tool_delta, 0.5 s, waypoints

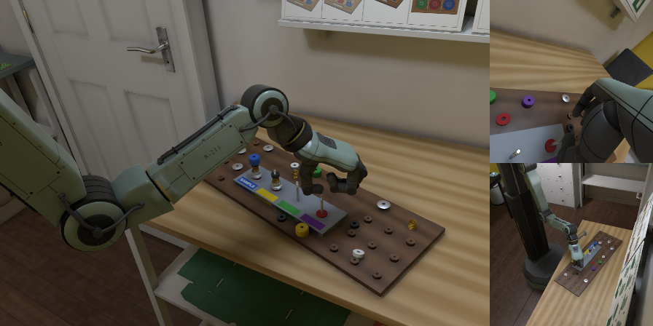R 114 587 710, 0 100 0, 100 0 2, 20, tips 22 29 129, 23 83 130, 8 52 90, -13 48 80. Base. Camera 1473, -7 57 82, 99 12 0

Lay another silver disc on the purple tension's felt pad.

R513597535500500500501t500500499i499500500m500500499r500500500 B500500500
